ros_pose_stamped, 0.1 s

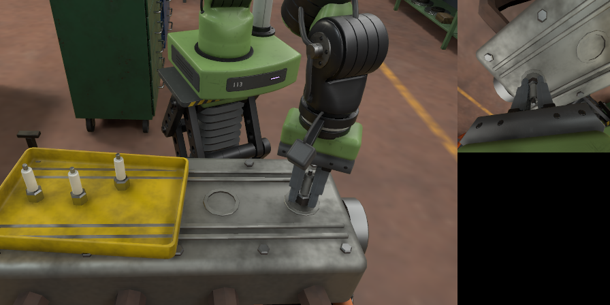R 538 -125 20, 0 0 -100, -71 -70 0, 18. Camera 818 -421 398, -67 39 -63, 45 89 7
pose: {position: {x: 0.5380, y: -0.1249, z: 0.0204}, orientation: {x: 0.923, y: -0.386, z: 0.000, w: 0.001}}
gripper: {position: 0.0176}

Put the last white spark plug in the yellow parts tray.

pose: {position: {x: 0.5381, y: -0.1256, z: 0.0233}, orientation: {x: 0.963, y: -0.270, z: 0.000, w: 0.001}}
gripper: {position: 0.0000}
